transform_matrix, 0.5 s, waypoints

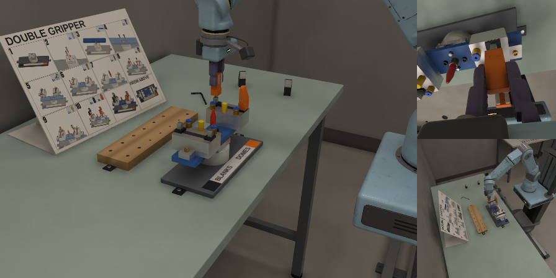R 566 68 175, 0 0 -100, 0 -100 0, 21. Base. Camera 97 1002 549, 41 -79 -45, -88 -47 2
matrix: 1.000 -0.004 -0.001 0.566 -0.004 -1.000 0.001 0.068 -0.001 -0.001 -1.000 0.175; gripper: 0.021
base: 0.000 0.000 0.000

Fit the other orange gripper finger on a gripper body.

matrix: 1.000 -0.005 -0.001 0.567 -0.005 -1.000 0.001 0.068 -0.001 -0.001 -1.000 0.152; gripper: 0.000
